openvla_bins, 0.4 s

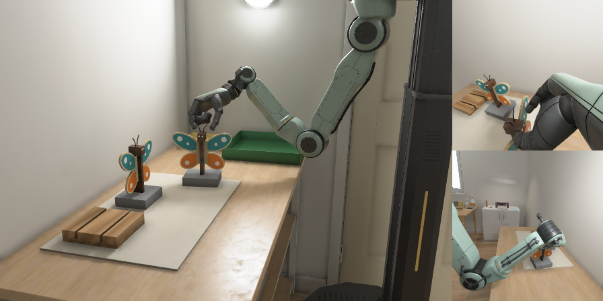R -78 -87 1475, -11 87 -49, -99 -5 12, 26, tips 20 25 149, 20 88 150, 8 52 87, -14 48 79. Base. Camera 521, 0 -96 -27

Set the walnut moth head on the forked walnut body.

133 83 143 128 128 128 71 128 128 128 128 128 128 128 128 128 128 128 129 128 128 128
